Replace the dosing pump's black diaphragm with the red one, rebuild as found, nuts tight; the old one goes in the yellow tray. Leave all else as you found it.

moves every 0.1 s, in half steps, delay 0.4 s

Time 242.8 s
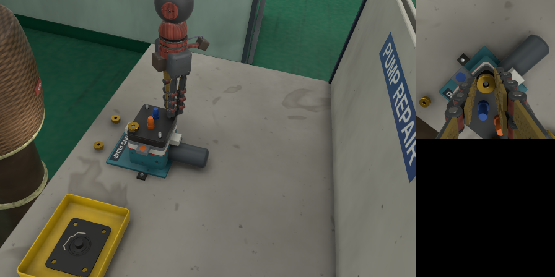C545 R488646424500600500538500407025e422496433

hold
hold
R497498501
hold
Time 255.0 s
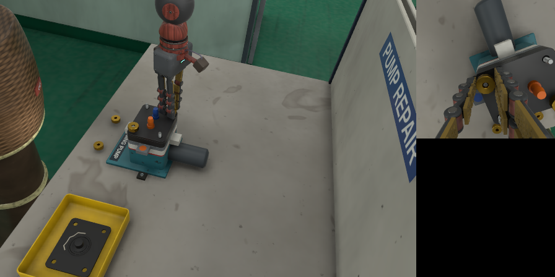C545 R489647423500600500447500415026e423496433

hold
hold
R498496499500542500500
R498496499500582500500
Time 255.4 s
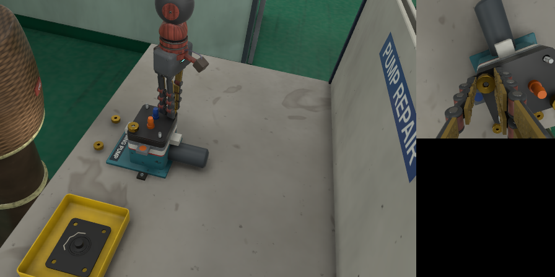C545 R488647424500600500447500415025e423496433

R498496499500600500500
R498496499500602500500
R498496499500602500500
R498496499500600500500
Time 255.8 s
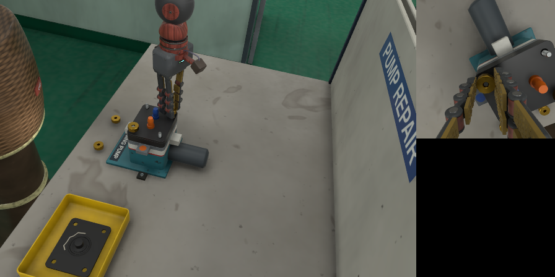C545 R489647424500600500425500434025e423496433

R498496499500584500500
R498496499500568500500
R498496499500560500500
R498496499500560500500
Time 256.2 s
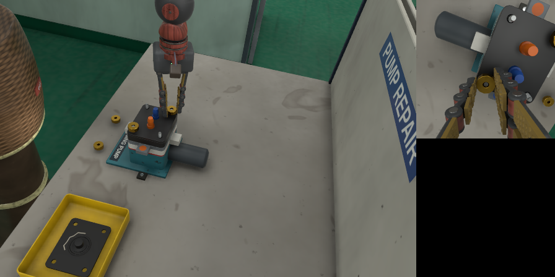C545 R489647424500600500400500492025e423496433

R498496499500560500500
R498496499500560500500
R497496501500558500500
R497496501500558500500
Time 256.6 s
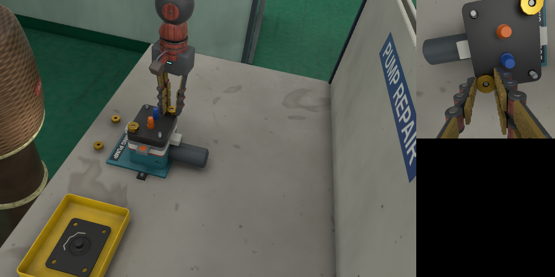C545 R489647424500600500408500540025e423496433

R499496502500560500500
R499496502500560500500
R502496501500560500500
R502496501501556498500
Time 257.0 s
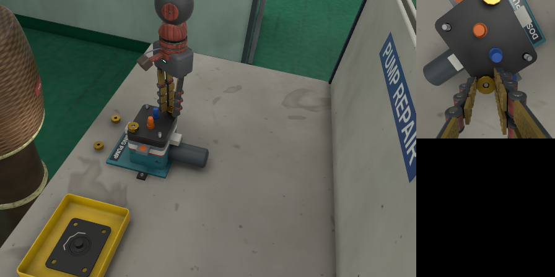C545 R488647423500600500432500574025e423496433

R502496501501538498500
hold
hold
hold
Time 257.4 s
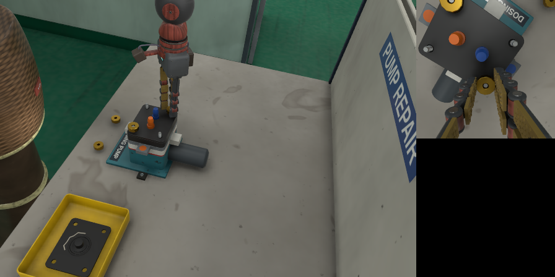C545 R488647423500600500471500596025e423496433

R500496500501504498510
R500496500501504498508
hold
hold
hold
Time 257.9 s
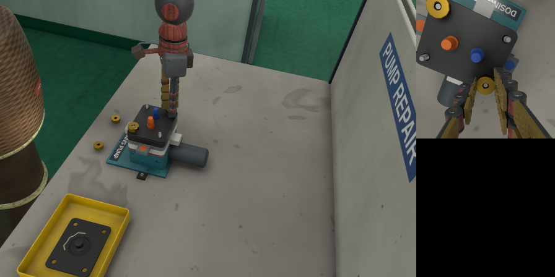C545 R488647423500600500477500597025e423496433

hold
R497484501
R497466501
R500450500500492500500
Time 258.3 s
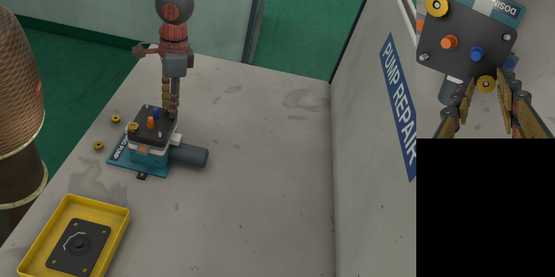C545 R489647423500600500479500598033e422496433

R497450501500480500500
R474460496500470500507
R431476490500466500500
R396488485499466502500
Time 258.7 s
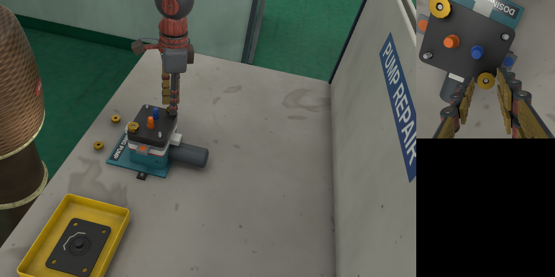C545 R489641423500600500477500597033e420493433

R382494484500466500500
R384500484500466500500
R386510485499466502500
R393524484499466502500
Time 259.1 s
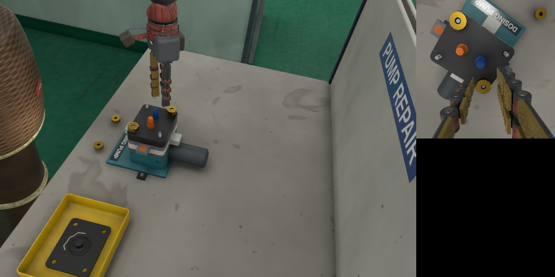C545 R477636421500600500455500589038e410485433

R401542485499466502500
R416562489499466502500
R435580491499466502500
R457596494500466500500
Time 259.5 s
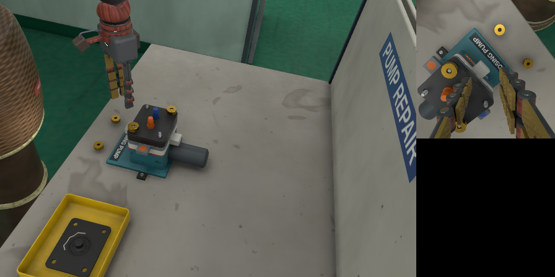C545 R453639418501600500434500575040e399480431

R475602497498468499500
R488590497498468499500
R494566500498466499500
R497536501500472500500
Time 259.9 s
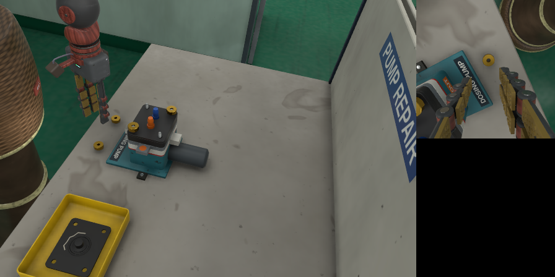C545 R440652416500600500420500559040e401485427

R497512501
hold
hold
hold
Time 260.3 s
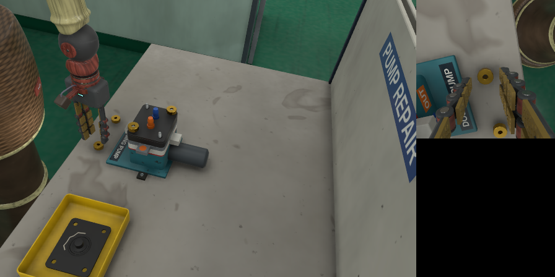C545 R438670415500600500408500538040e413499423

R499514502
R501528503499500497500
R499528502
R500516500
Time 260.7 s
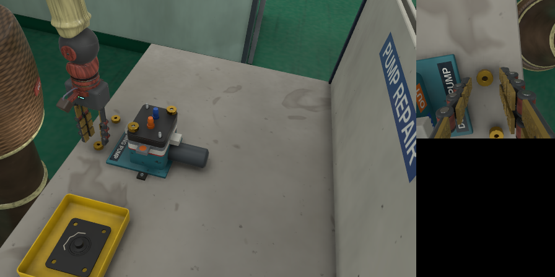C545 R438671415500600500407500536040e414500422

R497512501500500500500
R497512501
hold
hold
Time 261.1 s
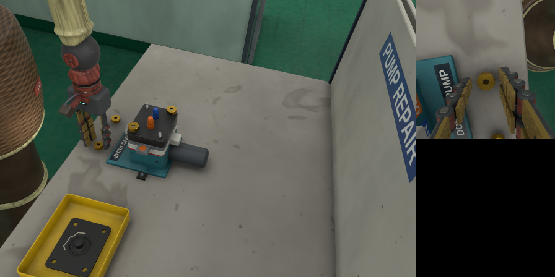C545 R438676415500600500407501536040e417505422

hold
R497498501500500500474
hold
hold
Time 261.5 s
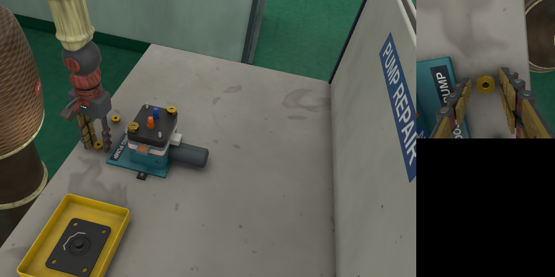C545 R438678415500600500407500536040e418507421

hold
hold
hold
hold
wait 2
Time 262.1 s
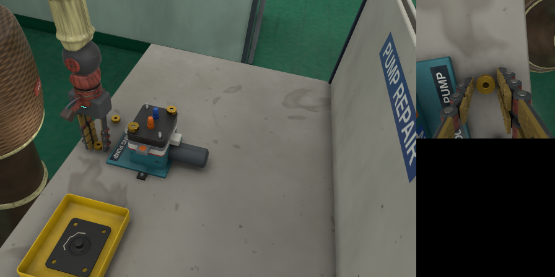C545 R438679415500600500407500536026e418507421

hold
hold
hold
R497476501
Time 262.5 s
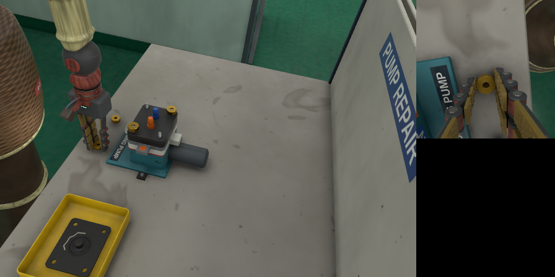C545 R438679415500600500407500536025e418507421

R497454501500496500500
R498424499500486500500
R498402499500474500500
R507390498500468500500
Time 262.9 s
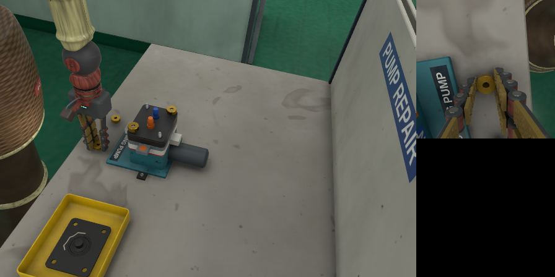C545 R438678415500600500407500536025e418506422

R514390497502466501500
R532398491501466503500
R552408484499466502500
R572426475500466500500
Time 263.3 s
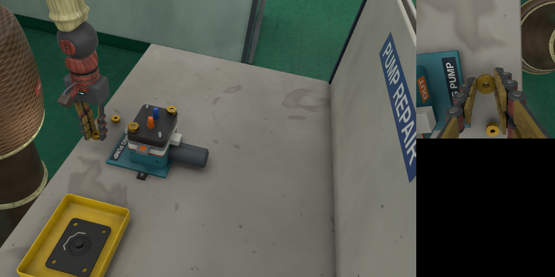C545 R438665415501600499404501526025e410495424

R587444470500466500500
R597466467500468500500
R602482465500468500500
R600492464501466498500
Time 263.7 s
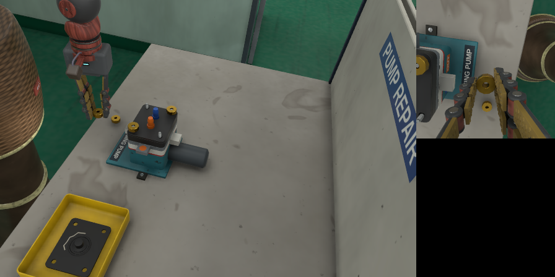C545 R446642413500600499400500499025e398481428

R593496466501466498500
R575506474499468497500
R557514481499468497500
R529524492499466497500
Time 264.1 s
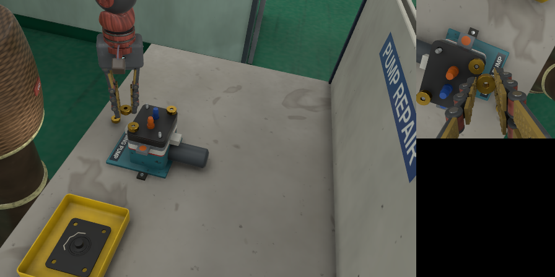C545 R467636406499600500403499475025e408485424

R507528498499468497500
R495520502499480497500
hold
hold
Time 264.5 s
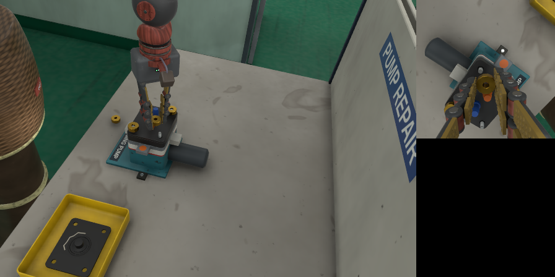C545 R481638401499600500411499455025e415490422

hold
hold
hold
R499496504
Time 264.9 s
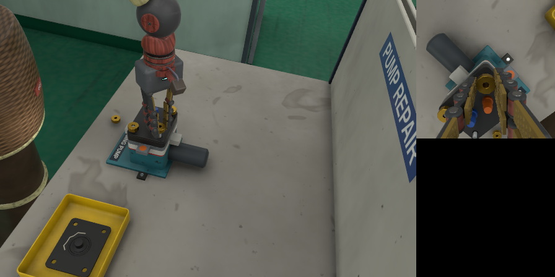C545 R483642400501600500418500442025e417493421

hold
hold
R497496503
hold
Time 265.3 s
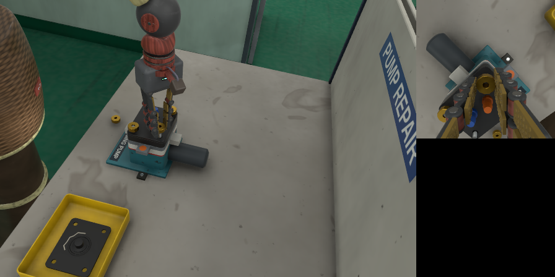C545 R483642400500600500418500442025e417493421

hold
R497500501500484500500
R497504501500470500500
R497506501500462500500
R497506503500462500500
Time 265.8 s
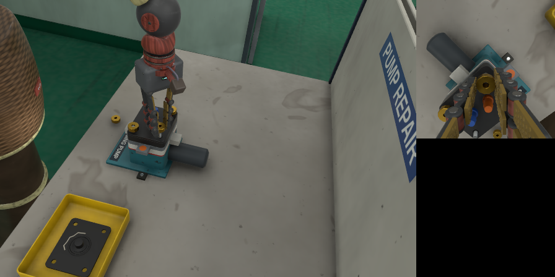C545 R483642401500600500418500442025e417493421

R497508503500462500500
R497508503500464500500
R497508501500478500500
R497506501501492498500
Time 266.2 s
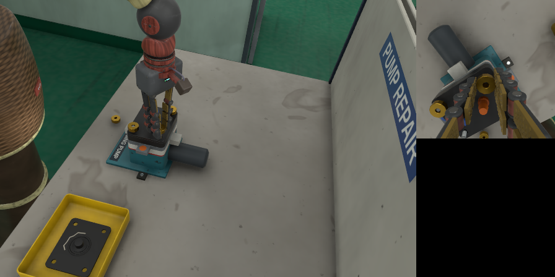C545 R483644401500600500432500426025e418494421

R497502501
hold
R497498501500500500500
hold
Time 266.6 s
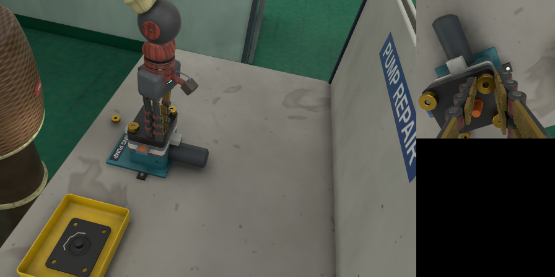C545 R483647401500600500449500414025e419496421

hold
R497498501500546500500
R497498501500592500500
R497498501500614500500
R497498501500614500500
R497498501500614500500
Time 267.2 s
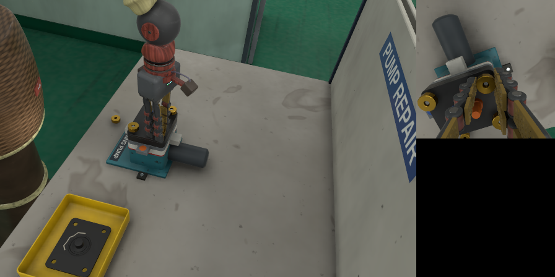C545 R483647401500600500446500416025e419496421

R497498501500616500500
R497498501500616500500
R497498501500616500500
R497498501500614500500
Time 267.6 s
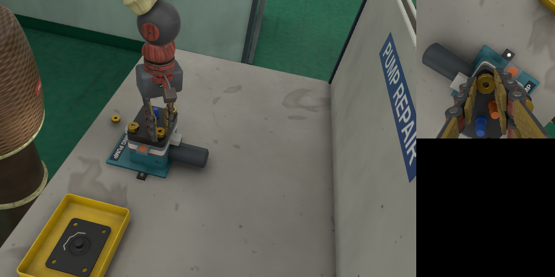C545 R483647401500600500404500470025e419496421

R497498501500614500500
R497498501502616501500
R497498501502616501500
R497498501500616500500
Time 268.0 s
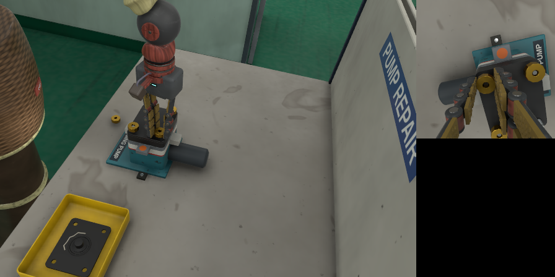C545 R483647401501600500420501560025e419496421

R497498501500616500500
R497498501502614501500
R496498500500614500500
R496498500500616500500
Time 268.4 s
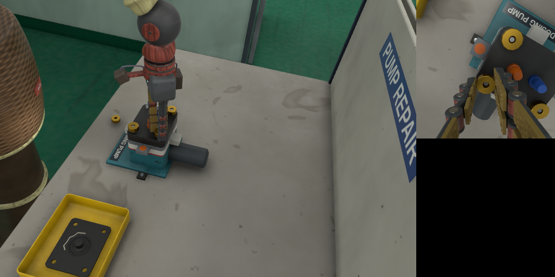C545 R483647400500600500490500599025e420496421

R496498500500616500500
R497498503500614500500
R497498503500614500500
R497498503500616500500
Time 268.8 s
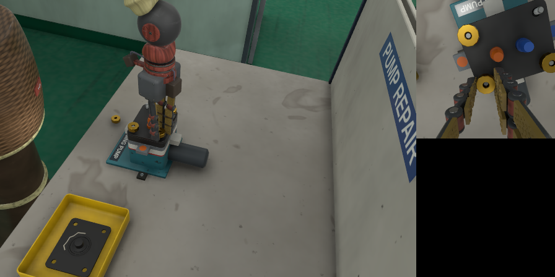C545 R483647400500600500567500575025e420496420

R497498503500616500500
R497498503500616500500
R497498503500616500500
R497498503500614500500
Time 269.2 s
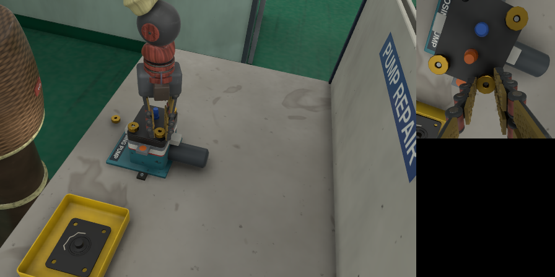C545 R483647400500600500600500501025e420496420

R497498503500614500500
R497498503500616500500
R497498503500608500510
R497498503500568500507
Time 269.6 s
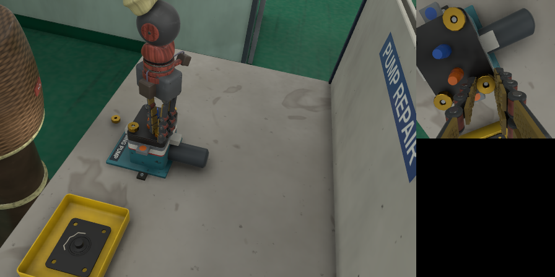C545 R483647401500600500575500434025e419496421

R497498501500526500500
hold
hold
hold
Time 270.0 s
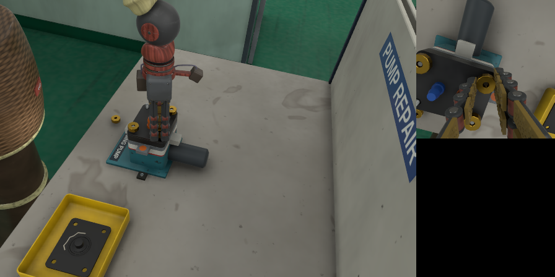C545 R483647401500600500503500400025e419496421

hold
hold
hold
R497496503500454500500
